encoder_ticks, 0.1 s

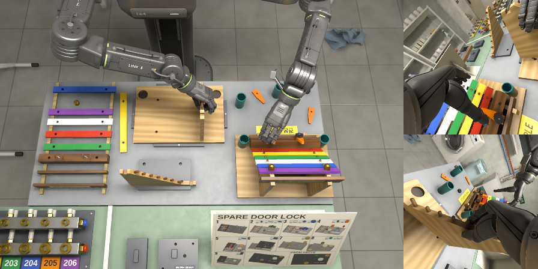R joints 108 6 -111 101 78 -34 11, 449 155 175, 32 -1 -95, 1 100 -1, 8, tips 13 26 105, 19 46 106, 4 47 106, -10 63 102, -23 64 91. L joints 119 77 -119 99 105 -46 -19, 535 369 210, 10 0 -99, -82 56 -9, 81, tips 13 10 103, 18 -89 104, 3 -90 105, -11 -90 102, -24 -88 86. Torso joints 697. Base. Camera 931 145 1246, -34 1 -94, 0 100 0
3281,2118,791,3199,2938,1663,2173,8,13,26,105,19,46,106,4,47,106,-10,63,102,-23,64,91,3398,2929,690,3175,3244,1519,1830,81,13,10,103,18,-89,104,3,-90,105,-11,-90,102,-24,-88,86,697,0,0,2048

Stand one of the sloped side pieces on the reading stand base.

3272,2118,789,3196,2939,1666,2174,0,14,47,98,16,36,102,4,38,101,-10,63,102,-23,64,91,3398,2929,690,3175,3244,1519,1830,81,13,10,103,18,-89,104,3,-90,105,-11,-90,102,-24,-88,86,697,0,0,2048
